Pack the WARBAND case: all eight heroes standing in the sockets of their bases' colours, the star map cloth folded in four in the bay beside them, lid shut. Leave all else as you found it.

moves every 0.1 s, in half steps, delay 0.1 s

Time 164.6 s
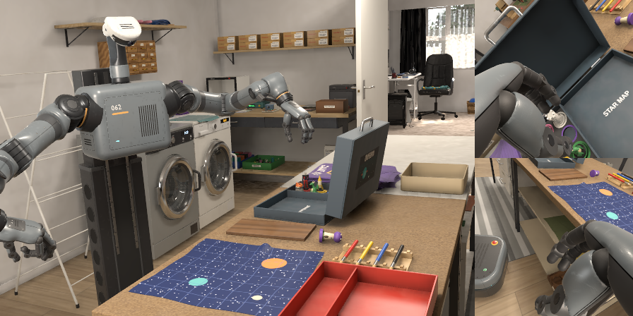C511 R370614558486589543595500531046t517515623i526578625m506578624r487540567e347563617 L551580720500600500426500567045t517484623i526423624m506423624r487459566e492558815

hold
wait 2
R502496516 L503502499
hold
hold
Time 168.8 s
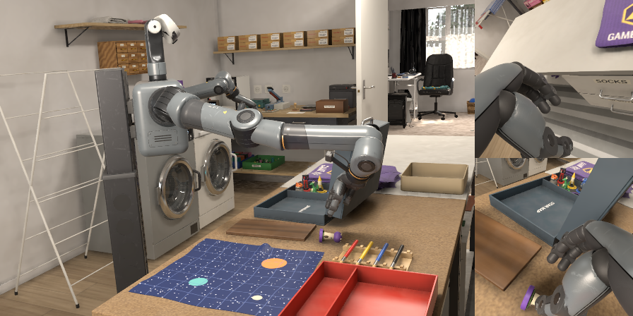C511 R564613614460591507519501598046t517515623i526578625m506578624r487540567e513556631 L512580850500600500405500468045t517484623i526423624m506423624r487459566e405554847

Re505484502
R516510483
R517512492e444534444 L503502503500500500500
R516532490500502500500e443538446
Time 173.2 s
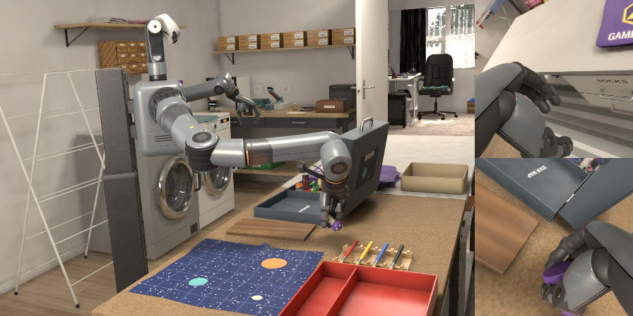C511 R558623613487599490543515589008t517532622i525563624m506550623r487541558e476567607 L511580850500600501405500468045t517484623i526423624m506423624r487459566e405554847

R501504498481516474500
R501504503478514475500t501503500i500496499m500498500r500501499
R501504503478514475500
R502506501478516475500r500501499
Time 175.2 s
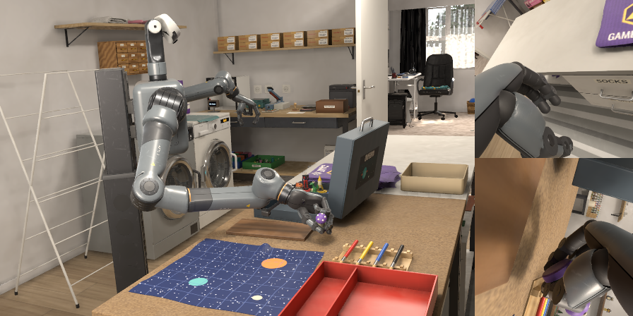C511 R556627612534552421592500540002t517535622i525561624m506546623r486543556e435599627 L511580850500600501405500468045t517484623i526423624m506423624r487459566e405554847

hold
Rm500499500
R504504502i500495499
hold
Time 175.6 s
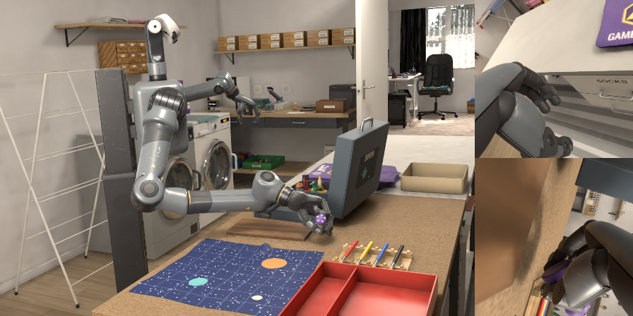C511 R556627612534551421592500540004t517533623i525561625m506546624r486543556e435599627 L511580850500600501405500468045t517484623i526423624m506423624r487459566e405554847

hold
hold
R505506498
hold
hold
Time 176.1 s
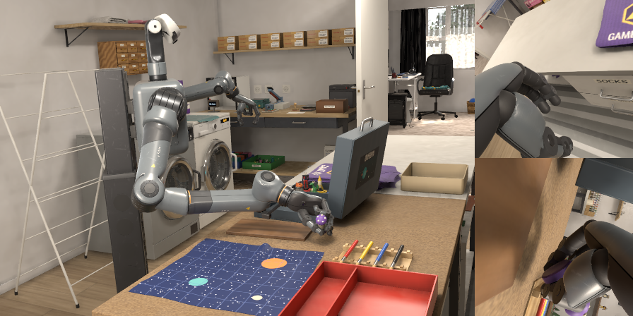C511 R557628612534551421592500540004t517533623i525561625m506546624r486543556e436599627 L511580850500600501405500468045t517484623i526423624m506423624r487459566e405554847

hold
R504502502506502501500
R505500504513504501500
R507498508520508505500
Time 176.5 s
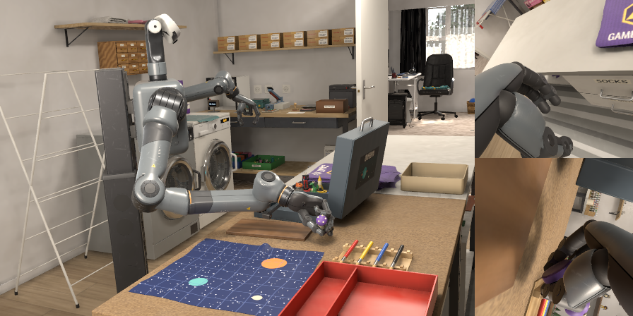C511 R557627612533554423592499539004t517533623i525561625m506546624r486543556e436599627 L511580850500600501405500468045t517484623i526423624m506423624r487459566e405554847

R508498510527512508500
R508498510533512509500t501506498i500494498
R508498510534512507500
R508498510533514509500
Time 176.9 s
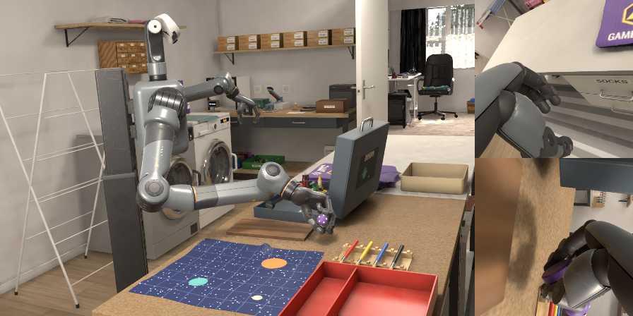C511 R558627614525571434595496531003t517533623i525561625m506546624r486543556e441599625 L511580850500600501405500468045t517484623i526423624m506423624r487459566e405554847

R509500509535514509500
R510504511536514508500
R508508510534514507500
R508510510533512509500
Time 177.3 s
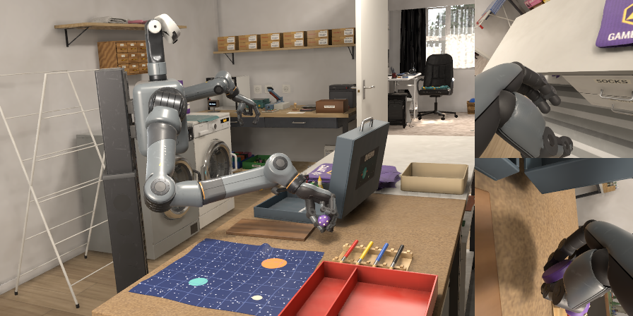C511 R559627617514587453598495520003t517534622i525560625m506546624r486543556e446599625 L511580850500600501405500468045t517484623i526423624m506423624r487459566e405554847

R509512509533512509500
R509514509533514509500
R509514509533514509500
R507514508530510507500
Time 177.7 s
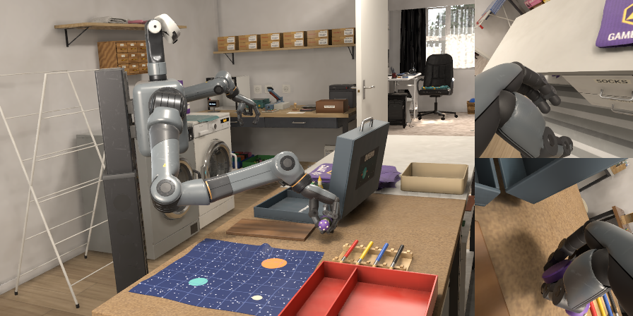C511 R560629620504597475599498510003t517534622i525560625m506546624r486543556e451600626 L511580850500600501405500468045t517484623i526423624m506423624r487459566e405554847

R506514505523508504500
R504518502512506503500
R504522502
R503518503
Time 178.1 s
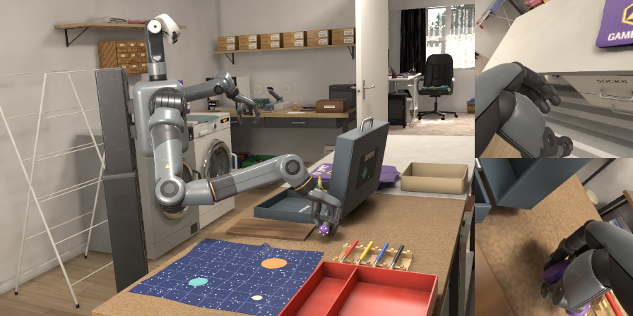C511 R560632621500599489600500504003t517534622i525560625m506546624r486543556e452601628 L511580850500600501405500468045t517484623i526423624m506423624r487459566e405554847

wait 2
Rt501507498
Rt501508498i500494498m500498499
R502512501
R503516499
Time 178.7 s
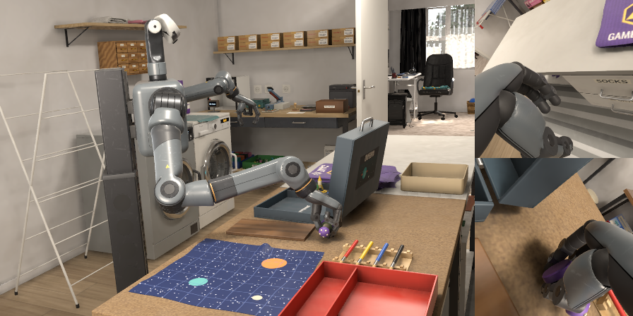C511 R560633621501599489600500504002t517534622i525560624m506546624r486543556e452601628 L511580850500600501405500468045t517484623i526423624m506423624r487459566e405554847

R504502500500500500500 L505504502500500500500 B500500500
R502502501
hold
hold
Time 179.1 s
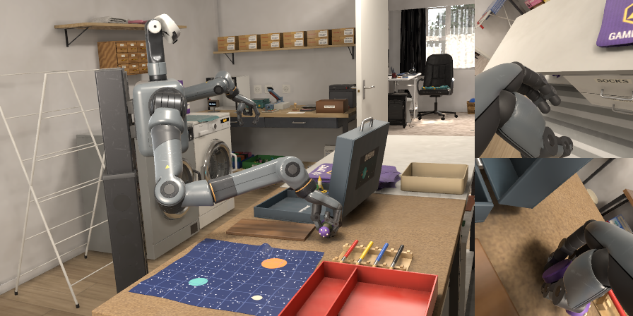C511 R560633621501599489600499504002t517534622i525560624m506546624r486543556e452601628 L511580851500600501405501468045t517484623i526423624m506423624r487459566e405554847

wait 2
Rt501506499 L505504498
R504502500t501503499i500497499m500499499
Rt500499500i500501500m500501500
hold
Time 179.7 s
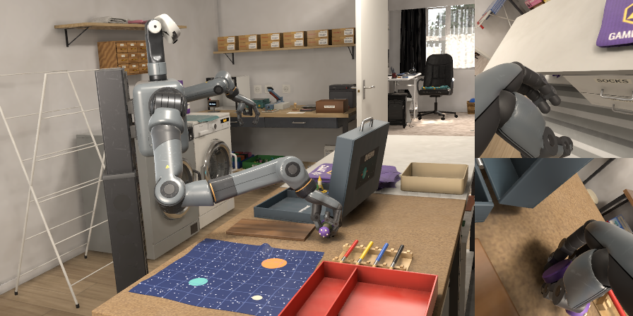C511 R560632621501599489600499504003t517534622i525560624m506545623r486543556e452601628 L511580850500600501405501468045t517484623i526423624m506423624r487459566e405554847

Rt500498500i500501500m500502500
Rt500498500i500502500m500503500
Rt500496500i500504500m500505500
Rt500489501i501510500m500516501r500499505
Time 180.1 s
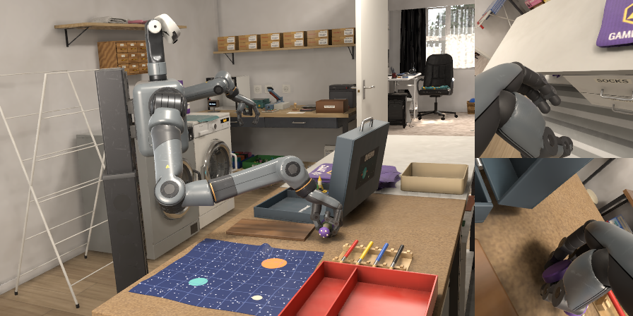C511 R560632621501599489600499504009t517531622i525563624m506549623r486543556e452601628 L511580850500600501405501468045t517484623i526423624m506423624r487459566e405554847

Rt500489501i501508500m500516500
Ri500504500m500517501r500499505
Rt500497500r500499505
Rm500506501r500499505
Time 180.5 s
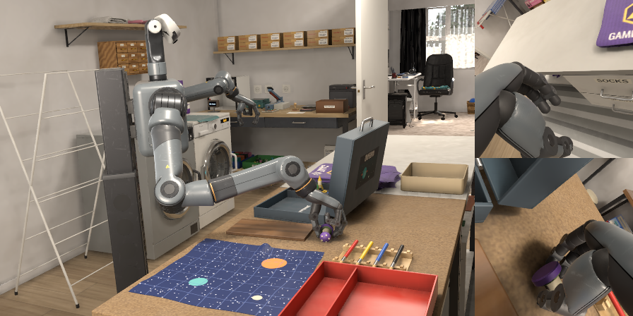C511 R560632621501599489600499504032t517520623i526570624m506568624r487541562e452601628 L511580850500600501405501468045t517484623i526423624m506423624r487459566e405554847

Rt500502500r500499504
Rt500499500i500503500m500504500r500500503
Rt500498500i500505500m500505500
hold
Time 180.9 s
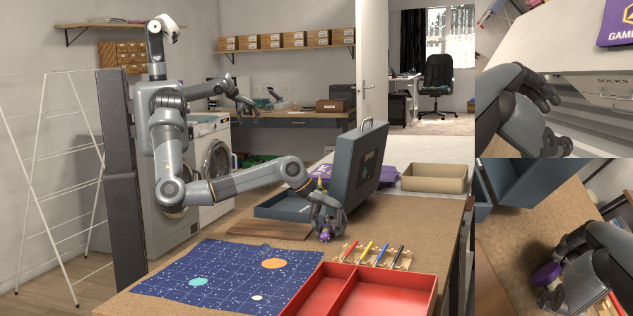C511 R560632621501599489600499504035t517520623i526573624m506573625r487540567e452601628 L511580850500600501405501468045t517484623i526423624m506423624r487459566e405554847

hold
Rt500497500i500503500m500503500
Rt500495500i500504500m500505500
Rm500504500
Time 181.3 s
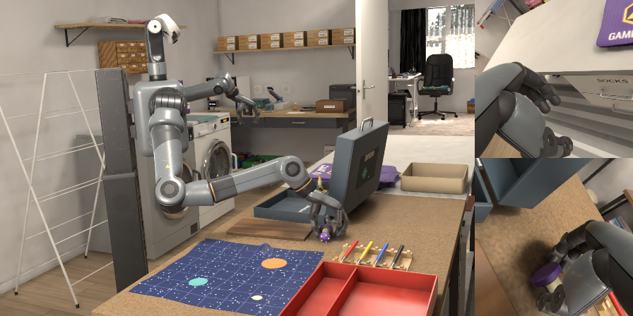C511 R560632621501599489600499504045t517516623i526577624m506578625r487541567e452601628 L511580850500600501405501468045t517484623i526423624m506423624r487459566e405554847

hold
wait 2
R502502501
R502486501
R503468499
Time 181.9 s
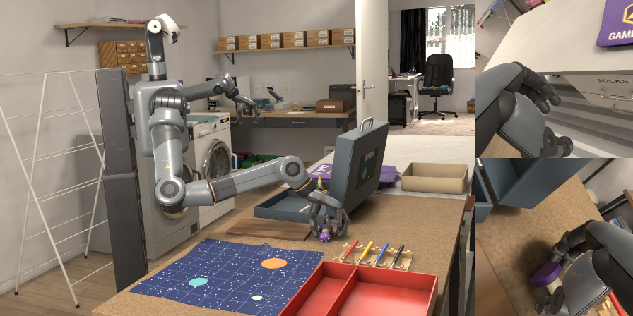C511 R560632621501599489600500504048t517514623i526579624m506579625r487541567e452601627 L511580850500600501405501468045t517484623i526423624m506423624r487459566e405554847

R503458497502500501500
R501460494504500500500
R500472491513506499500
R499486488523510497500
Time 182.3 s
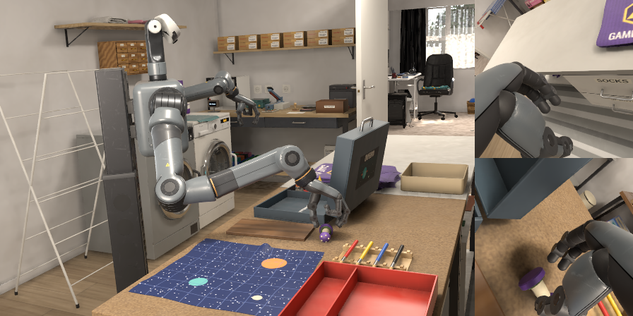C511 R560622620501600493600499503048t517514623i526579624m506579625r487541567e453599625 L511580850500600501405501468045t517484623i526423624m506423624r487459566e405554847

R498492484530512496500
R496494480532514497500
R494494480532514497500
R494494480531514494500
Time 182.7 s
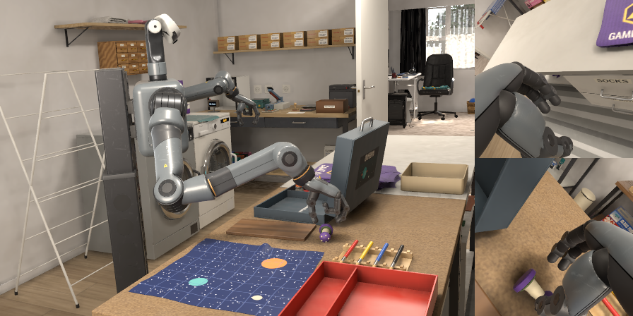C511 R558620617504599513600497494048t517514623i526579624m506579625r487541567e452601627 L511580850500600501405501468045t517484623i526423624m506423624r487459566e405554847

R494496480531514494500
R494496480532514497500
R494496480532514497500
R496496480531514494500
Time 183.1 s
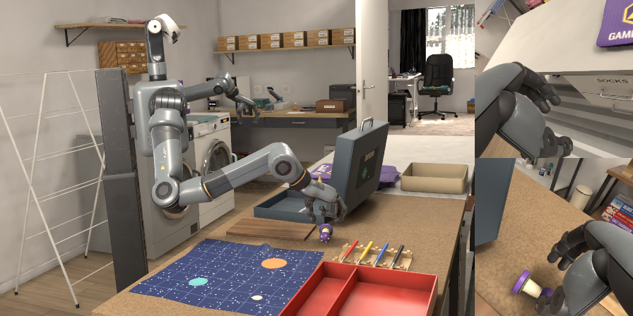C511 R557618613510593536598496483048t517514623i526579624m506579625r487541567e452602629 L511580850500600501405501468045t517484623i526423624m506423624r487459566e405554847

R496496480531514494500
R496496480530514496500
R494498484525510498500
R497498488521508498500
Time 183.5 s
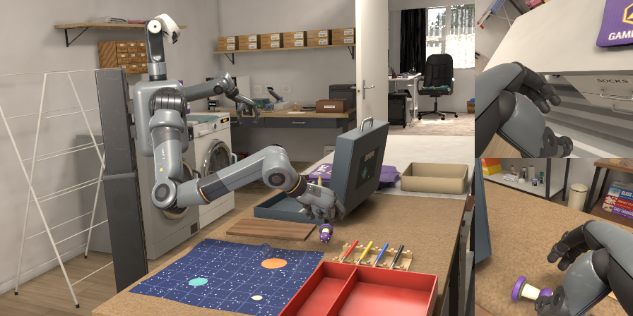C511 R555616610517582554596498472048t517514623i526579624m506579625r487541567e451603631 L511580850500600501405501468045t517484623i526423624m506423624r487459566e405554847

R499500493514506498500
R502502496507504499500
hold
hold
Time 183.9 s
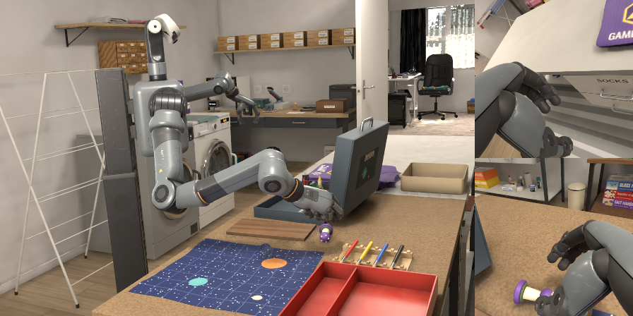C511 R554615608520577561595500468048t517514623i526579624m506579625r487541567e451604631 L511580850500600501405501468045t517484623i526423624m506423624r487459566e405554847

hold
R507520508500496500500t500501501m500499500
R512536517500490500500
R517548525502488501500i500499500
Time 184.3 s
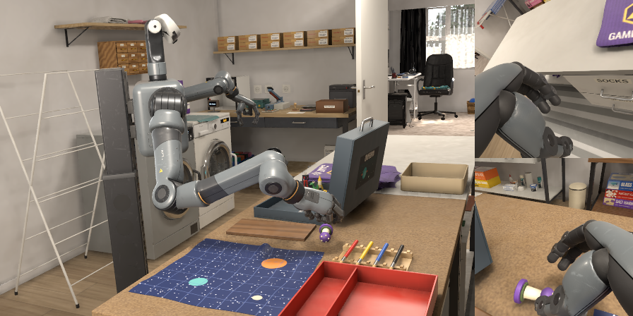C511 R555618610518577561596500472047t517515624i526579624m506578625r487541567e452604632 L511580850500600501405501468045t517484623i526423624m506423624r487459566e405554847

R520552529502488501500
R516550527500492500500
R510542522
R507532519
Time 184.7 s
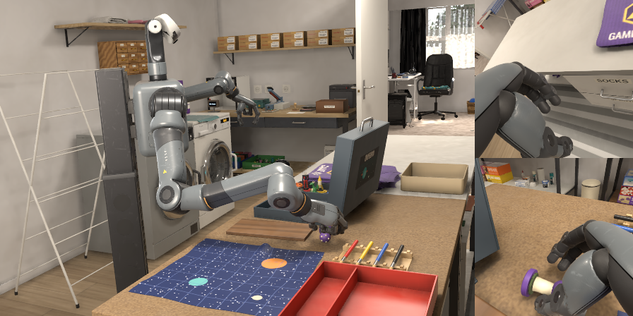C511 R558628616514577563597500477046t517515624i526578624m506578625r487541567e454605634 L511580850500600501405501468045t517484623i526423624m506423624r487459566e405554847

R505524513
R504516506
hold
R504504502
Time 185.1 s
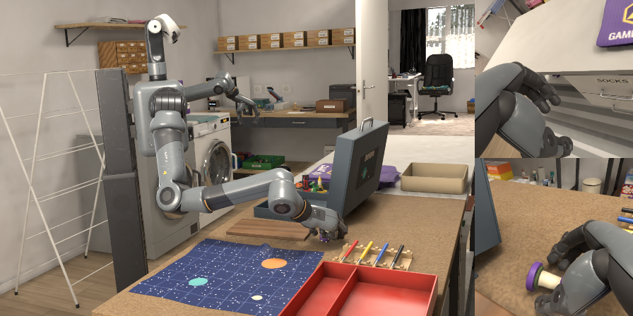C511 R558631618515577563597500477046t517515624i526578624m506578625r487541567e454606636 L511580850500600501405501468045t517484623i526423624m506423624r487459566e405554847

Rt500503500i500498501m500497500
Rt500505500i500496501m500495500
Ri500495500m500495500
Rt500505500i499493500m500495500
R503504499t500505500i499493500m500495500
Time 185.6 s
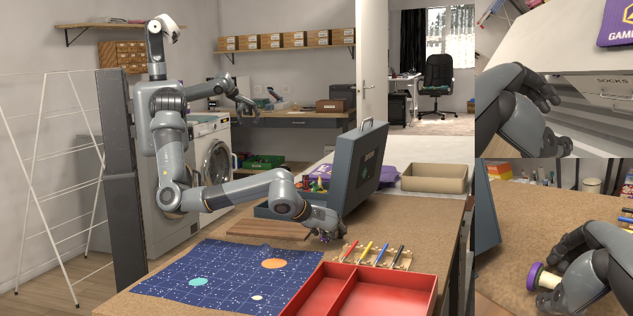C511 R558631618515577563597500477037t517520624i526574625m506573625r487541567e454606636 L511580850500600501405501468045t517484623i526423624m506423624r487459566e405554847

Rt500505500i499494500m500495500
Rt500505500i499493500m500495500
Rt500506500i499493500m500495500
Rt500505500i499493500m500495500
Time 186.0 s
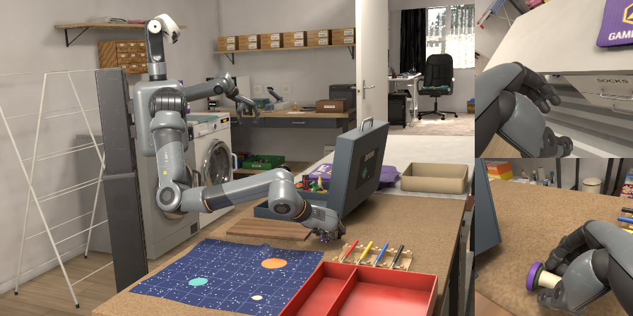C511 R558631618515577563597500477023t517526624i525564625m506567625r487541567e454606636 L511580850500600501405501468045t517484623i526423624m506423624r487459566e405554847

Rt500506500i499493500m500495500
Rt500501499i500498499m500495500
Rm500494500
Ri500499499m500494500
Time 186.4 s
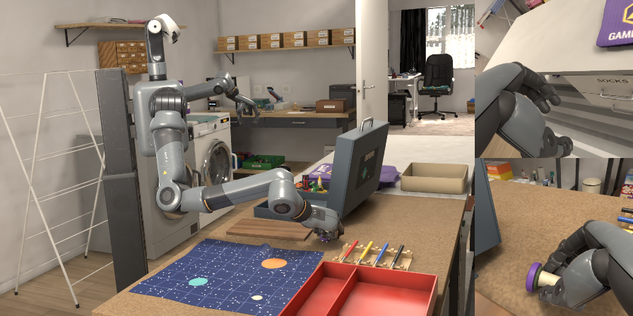C511 R558631618515577563597500477018t517527624i525561625m506561625r487541567e454606636 L511580850500600501405501468045t517484623i526423624m506423624r487459566e405554847

Rt501506499i500496499m500499499
Rt501511498i499494499m500499498r500500498
Rt501515497i499493498m500497497r500500497
R502502501m500495498
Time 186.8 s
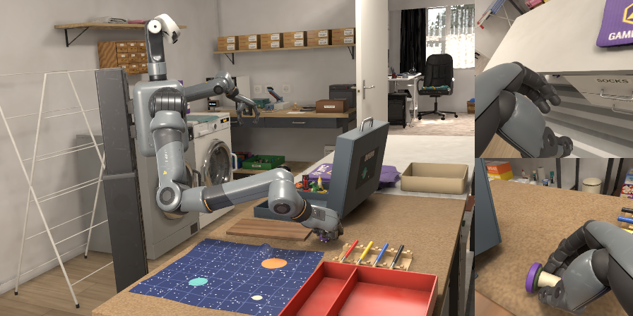C511 R558631618515577563597500477016t517528624i525561625m506561625r487541565e454606636 L511580850500600501405501468045t517484623i526423624m506423624r487459566e405554847

R503490499i499492498r500500497
R504478500r500500497
R504474500
R503476499r500500497
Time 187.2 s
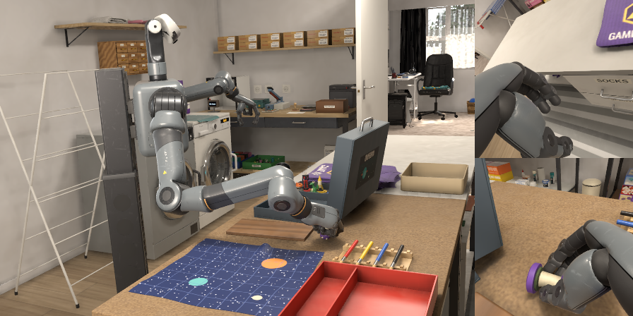C511 R558627618515577563597500477016t516528624i525560625m506561625r487541562e454606635 L511580850500600501405501468045t517484623i526423624m506423624r487459566e405554847

Rm500494497
R502500501i499492497r500500497
R504504502t502514496r500501497
hold
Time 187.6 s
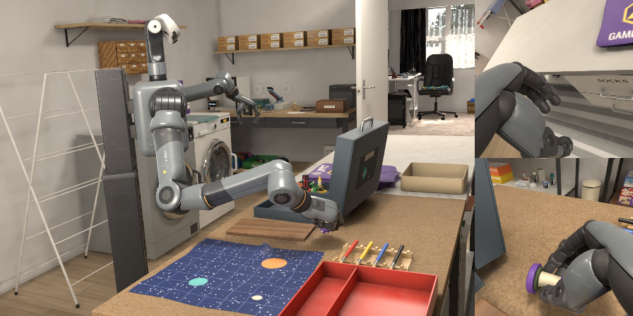C511 R558624618515577563597500477016t516528624i525560625m506561624r487541558e454605634 L511580850500600501405501468045t517484623i526423624m506423624r487459566e405554847

hold
R503502499496498500500m500495498r500501499
R503502499492498499500
R502502501486496498500
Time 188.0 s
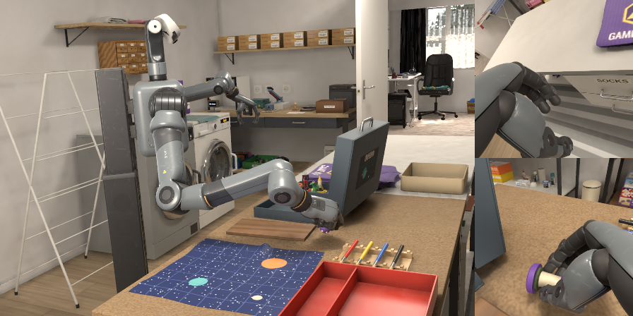C511 R558624617514579560598499478016t516528624i525560625m506561624r487542557e453605634 L511580850500600501405501468045t517484623i526423624m506423624r487459566e405554847

R503500503478492499500
R503498503472490498500
R503498503468490499500
R503498503466490498500
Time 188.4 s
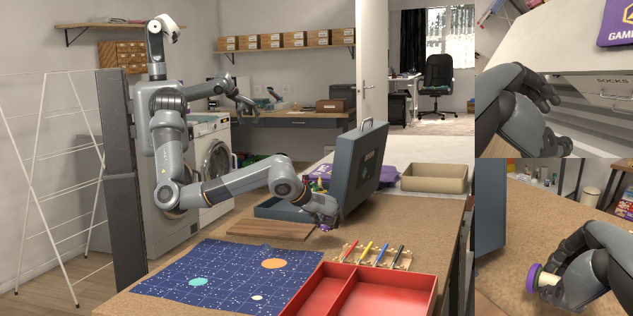C511 R558624618512590541599493486016t516528624i525560625m506561624r486542557e452604632 L511580850500600501405501468045t517484623i526423624m506423624r487459566e405554847

R503500503466490498500
R503500503466490498500
R502500505466488498500
R502502505466488498500
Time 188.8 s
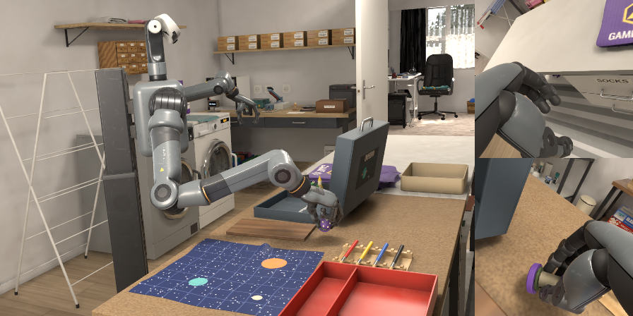C511 R558623618512598517599489497016t516528624i525560625m506561624r486542557e449603631 L511580850500600501405501468045t517484623i526423624m506423624r487459566e405554847

R502502505464490497500e463500503
R502502505466490498500
R502504505466488498500
R501504503466488498500
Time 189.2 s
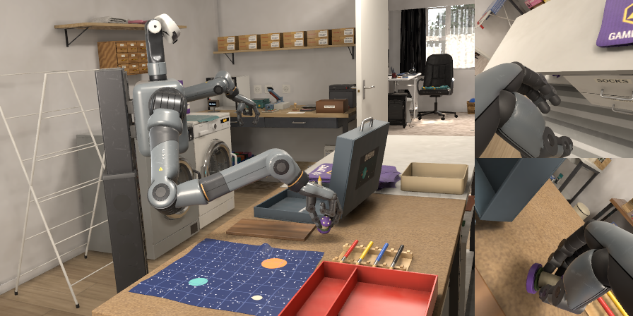C511 R558623618513599492599487508016t516528624i525560625m506561624r486542557e447603630 L511580850500600501405501468045t517484623i526423624m506423624r487459566e405554847

R501506503466490498500
R502506505467490496500
R500510504466488498500
R501510503466488498500
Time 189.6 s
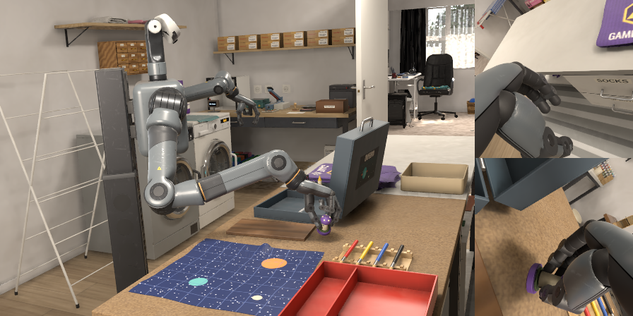C511 R557623618517594471598488518016t516528624i525560625m506561624r486542557e444602630 L511580850500600501405501468045t517484623i526423624m506423624r487459566e405554847

R501512503464490497500
R498514504466490498500
R500514504466490498500
R500514504466488498500
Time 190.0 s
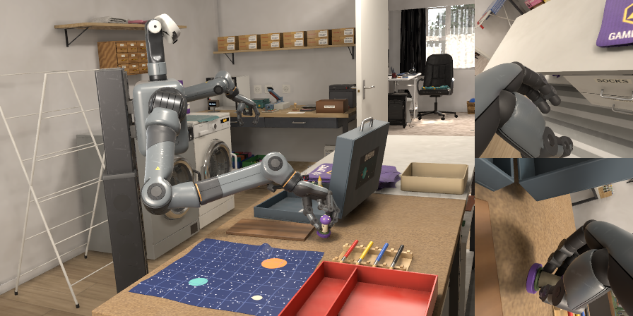C511 R557625617522583448596492528016t516528624i525560625m506561624r486542557e441603630 L511580850500600501405501468045t517484623i526423624m506423624r487459566e405554847

R501514503468488499500
R501512503472490498500
R501512503477494498500
R501510503486496498500t502513497i499491497
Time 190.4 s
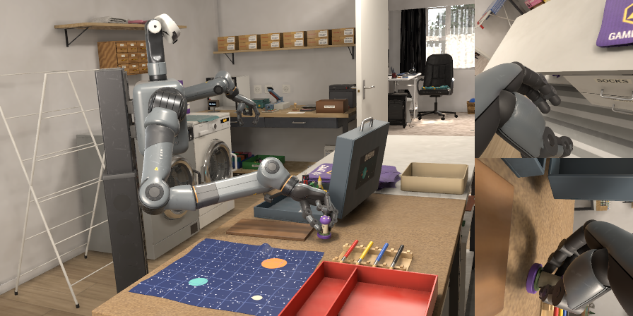C511 R557626617527570434593498536016t516528624i525560625m506561624r486542557e439603632 L511580850500600501405501468045t517484623i526423624m506423624r487459566e405554847

R502506501494498499500
R502506501497500501500
hold
hold
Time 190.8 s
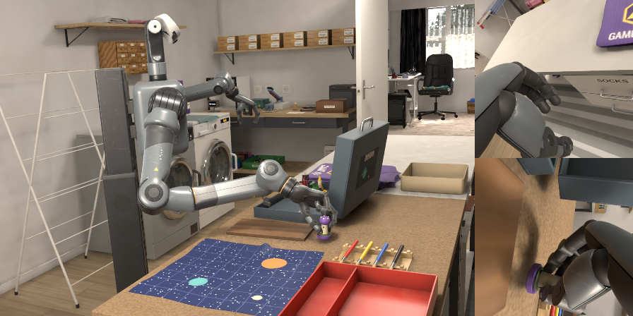C511 R557626617528567431593499537016t516528624i525560625m506561624r486542557e438603632 L511580850500600501405501468045t517484623i526423624m506423624r487459566e405554847

R503504499
hold
R502508501
R502512501
R502514501
R503514499
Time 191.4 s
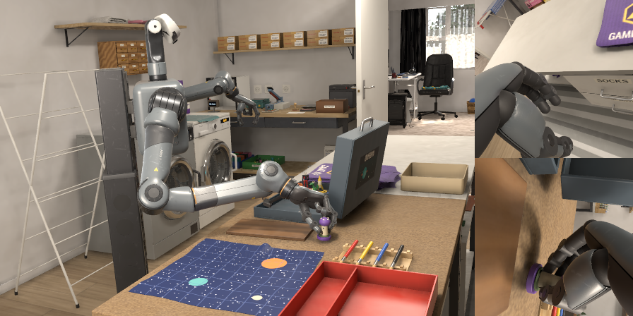C511 R557628617528567431593499537016t516528624i525560625m506561624r486542557e438603632 L511580850500600501405501468045t517484623i526423624m506423624r487459566e405554847

R503514499
R504514502
R504512502
R503500499i499491497m500496499 L504504502500500500500
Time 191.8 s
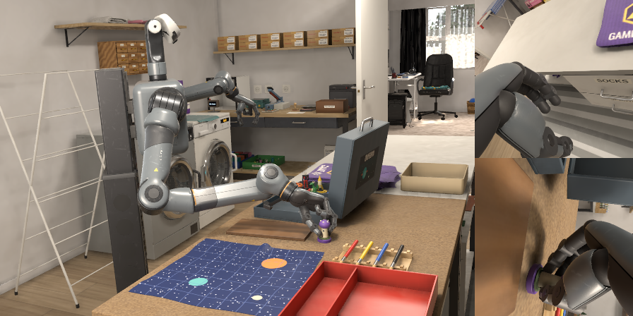C511 R557629617528567431593498537016t516528624i525560625m506560624r486542557e438604633 L511580851500600501405501468045t517484623i526423624m506423624r487459566e405554847

R503500499
hold
hold
hold
hold
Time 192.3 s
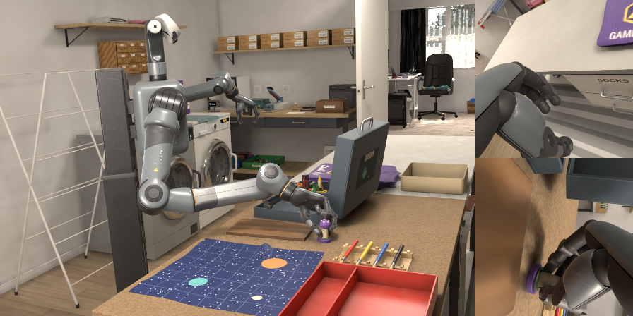C511 R557629617528567431593499537016t516528624i525560625m506561625r486542557e438604633 L511580851500600501405501467045t517484623i526423624m506423624r487459566e404554847

Rt502509498i499494498m500497499
Rt500502500i500499500m500499500
Rt500499500i500501500m500501500
Rt500499500i500502500m500502500
Rt500498500i500502500m500502500
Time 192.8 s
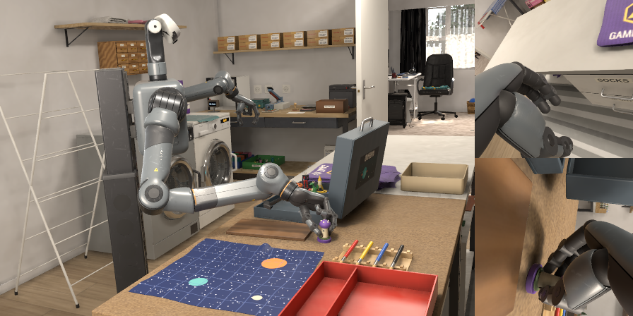C511 R557629617528567431593499537018t516526624i525561625m506562625r486542557e438604633 L511580851500600501405501467045t517484623i526423624m506423624r487459566e404554847

Rt500498500i500503500m500503500
Rt500494500i501508500m500507500r500499502
Rt500490499i501513499m500512499r500499505
Ri501513499m500512499r500498506
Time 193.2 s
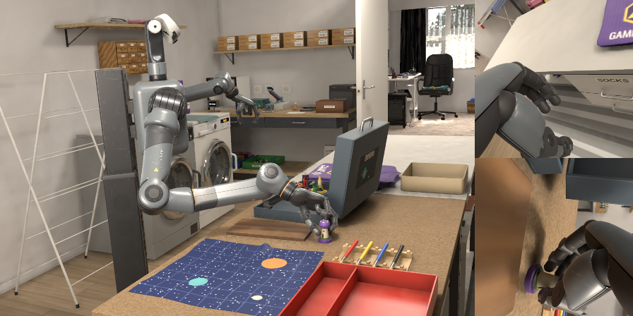C511 R557629617528567431593499537028t516523624i525567625m506567625r487542558e438604633 L511580851500600501405501467045t517484623i526423624m506423624r487459566e404554847

Rt500495500i501508500m500508500r500498506
Rr500499505
hold
hold
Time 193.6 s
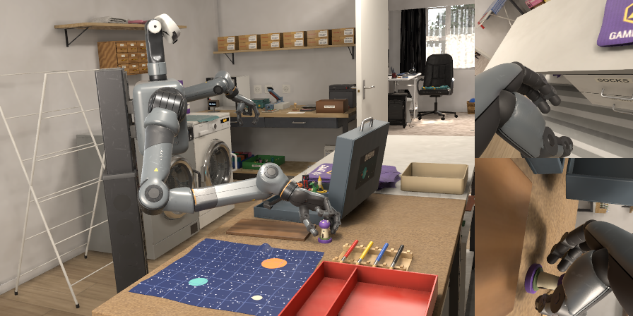C511 R557629617528567431593499537045t516516624i526577625m506577625r487540566e438604633 L511580851500600501405501467045t517484623i526423624m506423624r487459566e404554847

Rr500500501
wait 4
R501502503
R498496510
R496488518
R494482524
